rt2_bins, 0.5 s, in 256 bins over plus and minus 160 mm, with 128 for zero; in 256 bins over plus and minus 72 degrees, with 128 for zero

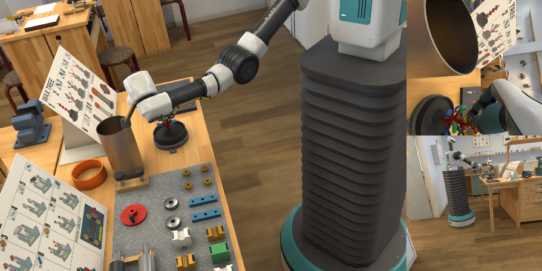R 490 -448 1005, -57 -8 -82, 15 -99 0, 0, tips 14 40 125, 18 47 124, 6 43 68, -10 41 61, -21 40 55. Base. Camera 1016 470 1657, -49 -63 -60, -70 70 -16

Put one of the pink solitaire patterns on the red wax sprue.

0 135 96 148 127 117 113 220 127 112 130 126 144 130 128 128 132 128 128 132 128 128 131 128 128 128
